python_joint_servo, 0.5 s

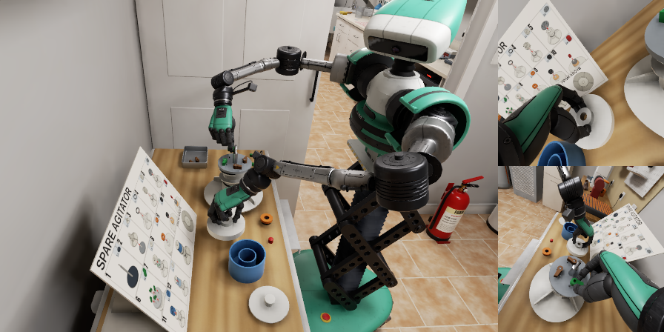R joints 94 28 -94 72 124 -63 -37, 522 -12 198, -21 5 -98, 23 97 0, 0, tips 15 36 124, 17 57 126, 6 45 65, -10 42 57, -22 41 52. L joints 97 55 -114 105 49 -50 70, 540 216 86, 1 1 -100, -100 0 -1, 30, tips 15 -23 125, 24 -68 125, 6 -68 125, -10 -43 56, -22 -42 51. Torso joints 325. Base. Camera 570 923 751, -10 -83 -56, -99 8 6
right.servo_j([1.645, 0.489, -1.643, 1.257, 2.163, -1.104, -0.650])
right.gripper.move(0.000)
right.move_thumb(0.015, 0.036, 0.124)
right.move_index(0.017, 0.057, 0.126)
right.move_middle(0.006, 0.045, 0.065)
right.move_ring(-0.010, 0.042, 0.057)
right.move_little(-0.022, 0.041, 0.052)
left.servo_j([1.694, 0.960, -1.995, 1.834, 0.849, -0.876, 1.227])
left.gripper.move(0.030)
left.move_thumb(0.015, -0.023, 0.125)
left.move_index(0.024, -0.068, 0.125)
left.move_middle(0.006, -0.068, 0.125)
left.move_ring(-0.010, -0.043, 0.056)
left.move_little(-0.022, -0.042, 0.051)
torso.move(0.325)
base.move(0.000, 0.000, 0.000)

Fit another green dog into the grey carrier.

right.servo_j([1.659, 0.490, -1.672, 1.260, 2.189, -1.090, -0.673])
right.move_thumb(0.016, 0.045, 0.122)
right.move_index(0.017, 0.048, 0.123)
right.move_ring(-0.010, 0.043, 0.057)
left.servo_j([1.706, 0.966, -1.991, 1.844, 0.858, -0.884, 1.220])
left.gripper.move(0.016)
left.move_thumb(0.015, -0.040, 0.121)
left.move_index(0.022, -0.056, 0.122)
left.move_middle(0.006, -0.062, 0.123)
left.move_ring(-0.011, -0.043, 0.055)
left.move_little(-0.021, -0.041, 0.051)
torso.move(0.321)
